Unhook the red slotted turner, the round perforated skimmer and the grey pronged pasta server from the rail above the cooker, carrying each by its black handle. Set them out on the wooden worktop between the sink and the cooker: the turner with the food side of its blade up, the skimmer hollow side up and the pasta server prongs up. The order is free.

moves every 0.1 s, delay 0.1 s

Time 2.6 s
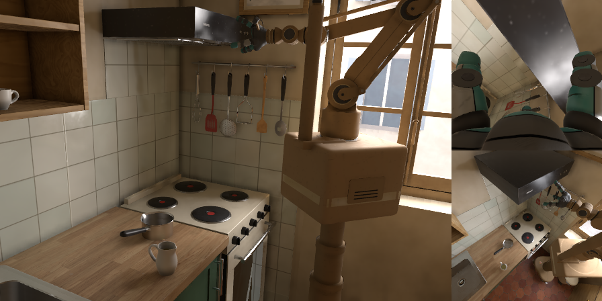C514 R514477650406507534529460587133t500420620i570540620m430540620e665452594

hold
R495502504500501503500t500504500i497498500m503498500
R487507511499502508500t500507500i494496500m506496500
R482515521498504511500t500510500i491495500m509495500
R484524530498507513500t500511499i491495499m509495499
R491532536498511514500t500511499i491495499m509495499
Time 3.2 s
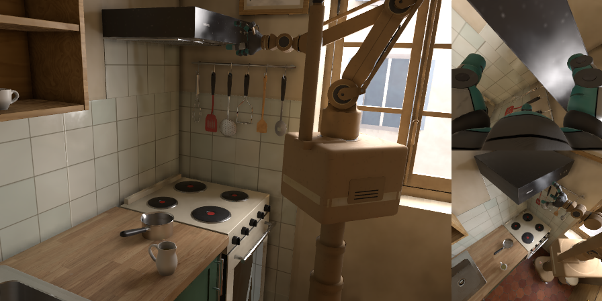C514 R509482655407496538536465586123t500428620i562536620m438536620e655446597

R500536540497513513500t500511499i491495499m509495499
R504539543496515511500t500511500i491495500m509495500
R503538545496515509500t500511500i490494500m510494500
R498536548494516508500t500512500i489494500m511494500
R492533550493517507500t500512500i490494500m510494500
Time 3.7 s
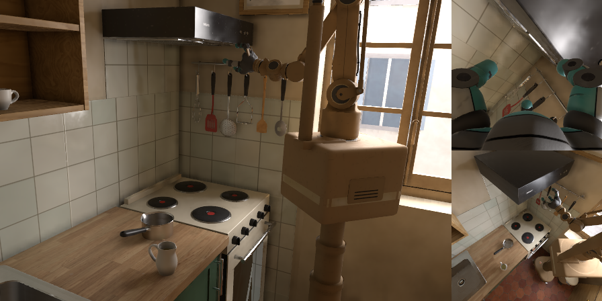C514 R509498673419480556559478578096t500442619i551529620m449529620e615437613

R486530550492518506500t500502500i498499500m502499500
R481527548491519505500t500508499i490494498m510494498
R478528545491519503500t500502500i498499500m502499500
R477530543491518501500t500502500i498499500m502499500
R477531542490518500500t500507499i492495499m508495499
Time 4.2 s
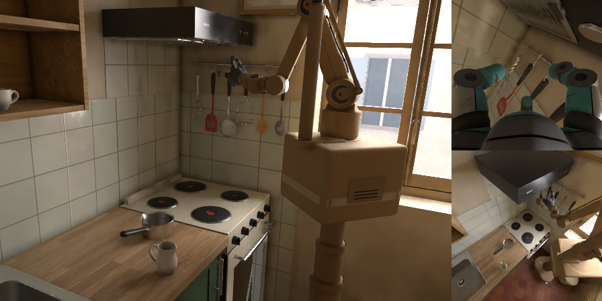C514 R502516701445481582583496555071t500454619i540523619m460523619e583446630

R478532542490517498500t500500501i499500500m501500500
R479532543490515497500t500503499i496497499m504497499
R481528546491513497500t500498501i502501501m498501501
R484522546493510497500
R489513542495506498500
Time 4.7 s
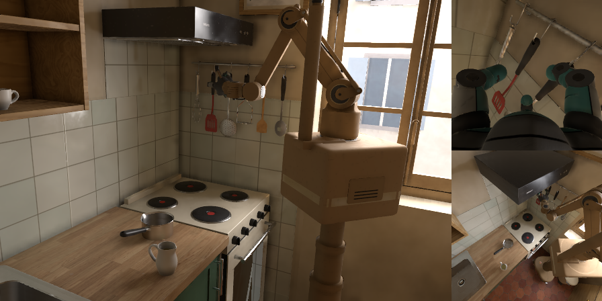C514 R492532724469496595595500531066t500456619i537522619m462522619e567458639

R494505531t500499500
R498499516499501500500
R499498504
hold
hold
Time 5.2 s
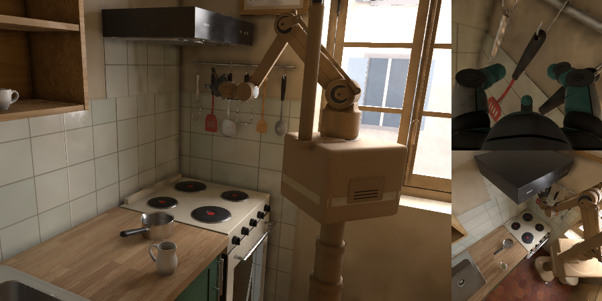C514 R490534735473500596596500527069t500455619i539522620m461522620e564463645

hold
hold
R501498500
hold
hold
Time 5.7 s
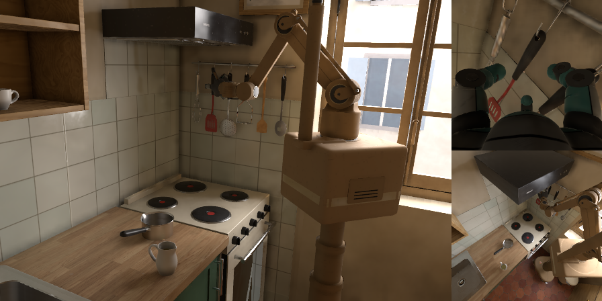C514 R490534735472500596596500528069t500455619i539522620m461522620e565463645

hold
R498500506
R496500512
R494499518
R493499521
R492500523
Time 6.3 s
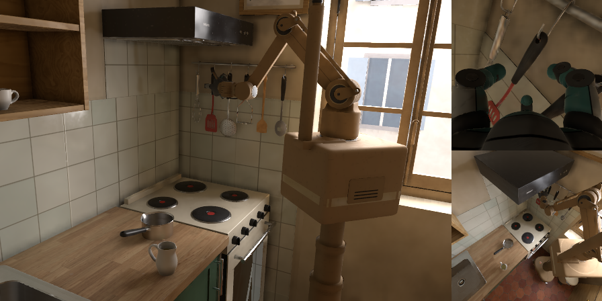C514 R489534739472500596596500528069t500455619i539522620m461522620e564464647

R492500523
R494499519
R496499514
R498499508
hold
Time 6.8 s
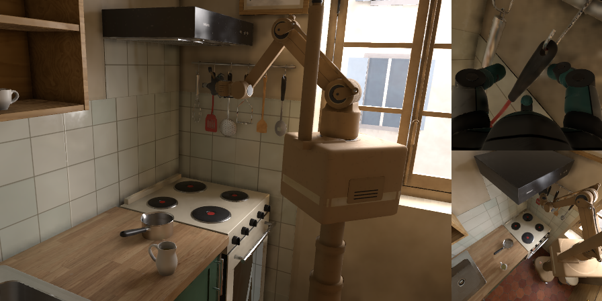C514 R486534750473500596596500527069t500455619i539522620m461522620e563468652

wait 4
R501500499
hold
R500500499
hold
hold
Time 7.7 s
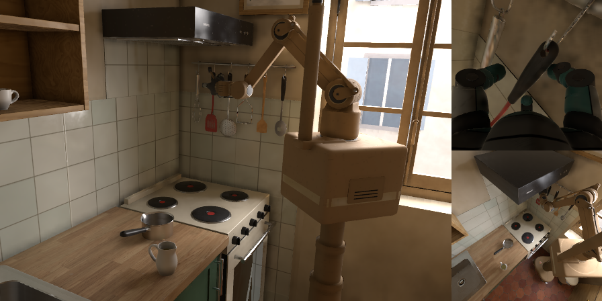C514 R485534750472500596596500528069t500455619i539522620m461522620e563469652

R500499500
R500498501
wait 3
Rt500512502i493496500m507496500
Rt500509503
Rt500509503i493496500m507496500
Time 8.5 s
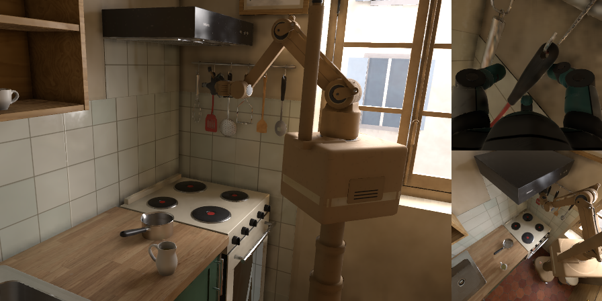C514 R485534750472500596596500528067t500456620i538522620m462522620e563468652

Rt500511501i493496500m507496500
Rt500513499
Rt500515497
Rt500511497
hold
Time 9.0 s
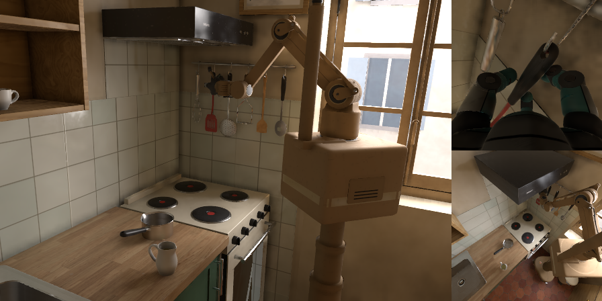C514 R485534750472500596596500528041t500474622i529517620m471517620e563468652

Rt500506498
Rt500507497i499500499m500500499
Rt500509496i499499498
Rt500508496m500500498
Rt500509498
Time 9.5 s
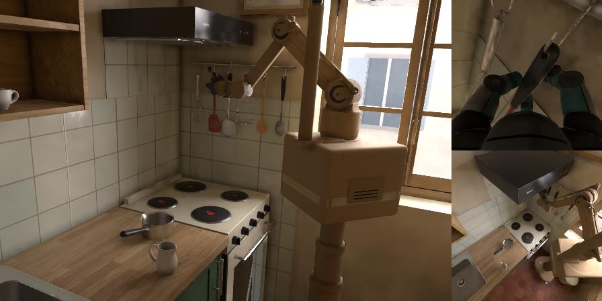C514 R485534750472500596596500528035t500482619i529517620m471517620e563468652

Rt500509498
R502500499500500500500i499499500m501499500
Rt500509497i499499501m502499501
Ri499499502m504498501
R501499501i498499501m506497500
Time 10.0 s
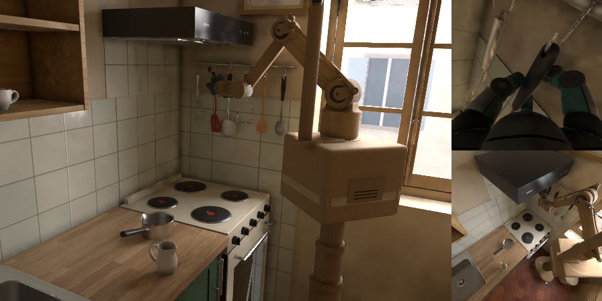C514 R485534750472500596596500528034t500485621i529517619m470517619e563468652

Rt500512493i498499501m506496500
hold
hold
hold
R502499499498497500500
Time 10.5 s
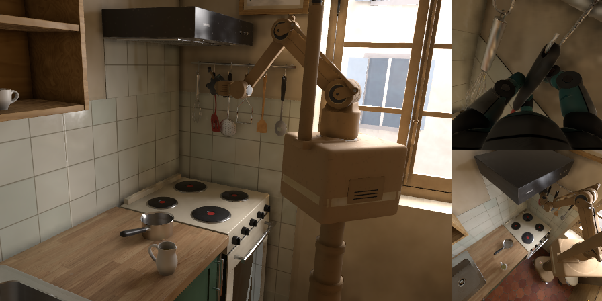C514 R485534750472500596596499528032t500486621i528516621m471517621e563468652

R502499497496494500500
R501498495493492501500i500500498m499501498
R500497493491492503500i503502499m495503499
R498496492489494505500i505503499m494503499
R497496491488496506500i504502499m495503499
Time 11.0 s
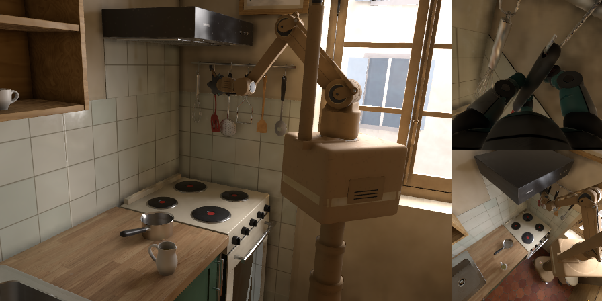C514 R485533749464506593593502536032t500487621i529517621m471517621e567464651

R496496491489498509500i501501498m499501498
R496496492490499511500i497498498m503498498
R494497493491501513500
R493496493492502514500
R493495493493502515500
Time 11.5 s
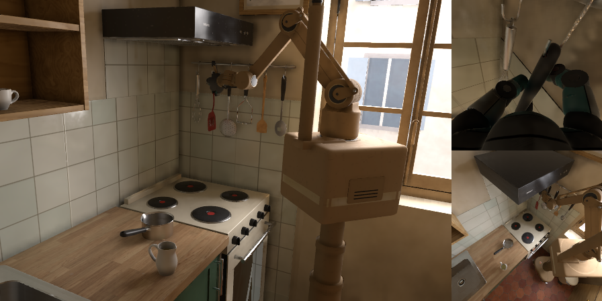C514 R482532746458518589590523538035t500491618i533519619m467519619e570460648

R493495493493502516500i495497500
R492494493492503516500t500507496i494497501
R492492492492503516500t500508495
R492491492492503517500i493496500
R492491493491503517500i492495499
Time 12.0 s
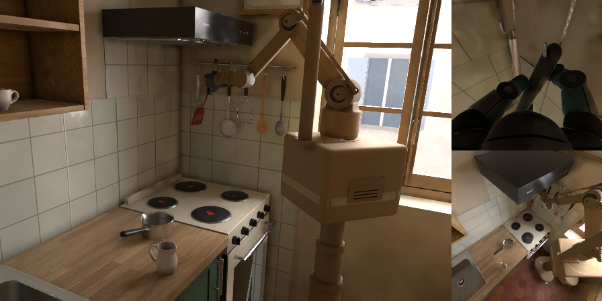C514 R478530743457518588579555528035t500492618i533519622m467519619e570460646

R492488489490503517500m503498499
R491486484489503518500
R491484482488503519500
R492482479486503520500
R494481477486503521500i497498499
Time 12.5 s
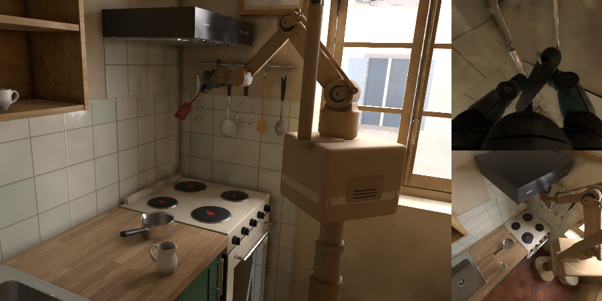C514 R475528746456515589562577517039t500489620i526515621m458524621e569461646

R495480476486502521500m507496499
R496478475486501521500i495497499
R498476475487501520500
R501480490490502515500m505497498
R501485504492502511500t500505497i491494497m501499500
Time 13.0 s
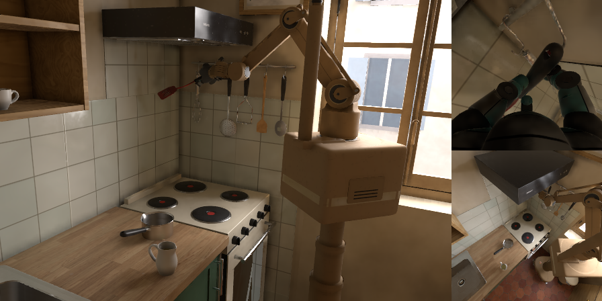C514 R471520739455516588533594500038t500492618i530518623m461523621e570458643

R501488509
R501489504m502499500
R502491499t500505497i495496498
R501496497t500505496i497497499
R499499498500501500500t500506496i497497499
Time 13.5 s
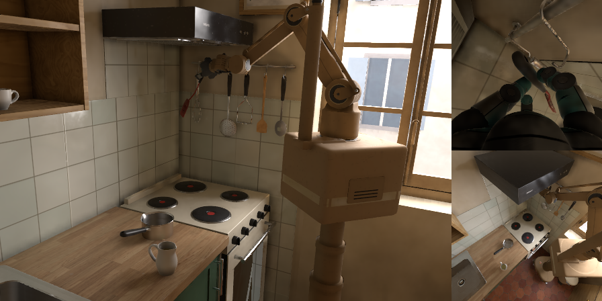C514 R472514741455518587524597493029t500497615i525514622m462522621e573455641

R498500499t500506496i495496499
R499500499500500500500t500507494i495497499
hold
Ri498499499
hold
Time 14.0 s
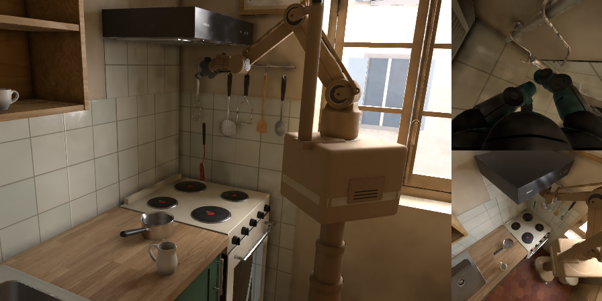C514 R471514740455518588524597493027t500505609i520512621m462522621e573455641

hold
hold
hold
hold
hold
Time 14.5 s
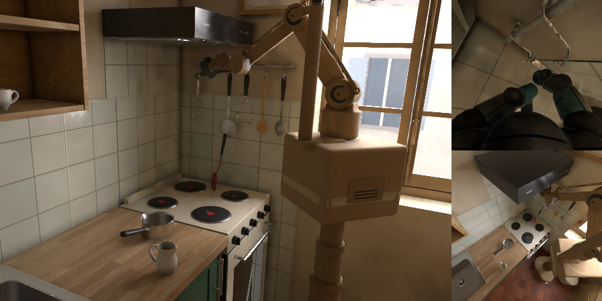C514 R471514740455518588524597493027t500507607i519511620m462522621e573455641

hold
hold
hold
hold
hold
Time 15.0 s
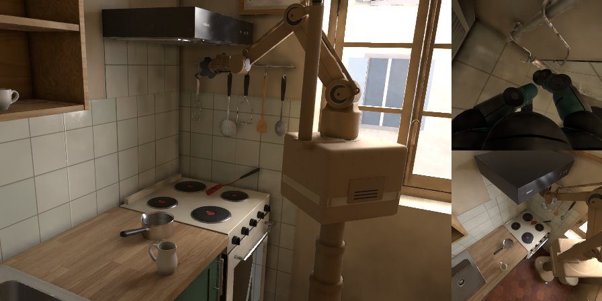C514 R471514740455518588524597493027t500507607i519511620m462522621e573455641

hold
hold
hold
hold
R495498493503497497500
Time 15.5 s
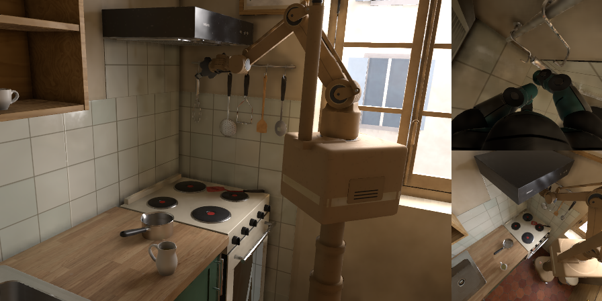C514 R471514740455518588524597493027t500507607i519511620m462522621e573455641

R489496486507495494500
R486495481511493491500
R486495480512492490500
R488496483513491489500
R491496486514491488500
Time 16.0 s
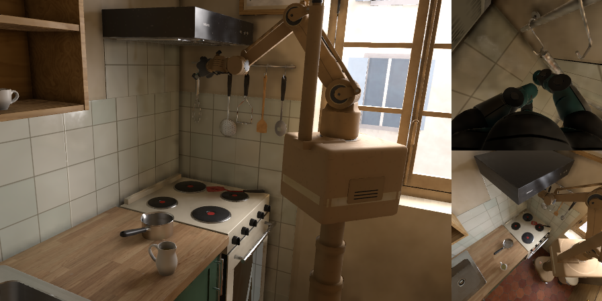C514 R466512734449512585535593508027t500507607i519511620m462522621e572455639

R494496488514491488500
R496496489514491489500
R497497491514492489500
R499498493514492489500
R500499495514492489500
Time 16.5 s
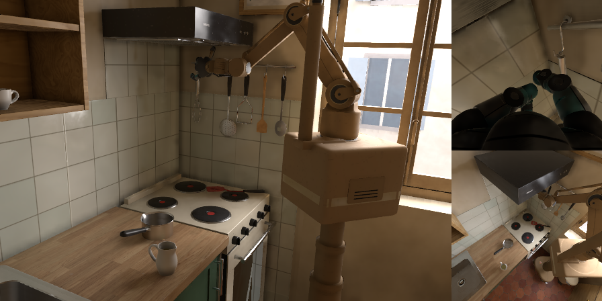C514 R462511727438505578551579535027t500507607i519511620m462522621e573455639

R501499495514492489500
R502499496514493489500
R503499496514493488500
R503500497514493488500
R504501497514492489500
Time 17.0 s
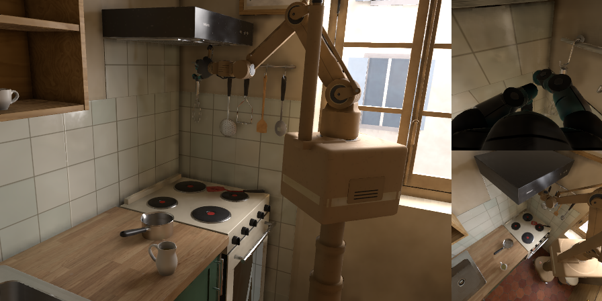C514 R462510725429501570559555559027t500507607i519511620m462522621e574454639

R504501497514492489500
R505502497514493489500
R505502497515493489500
R505502496515492489500
R506503496514492489500
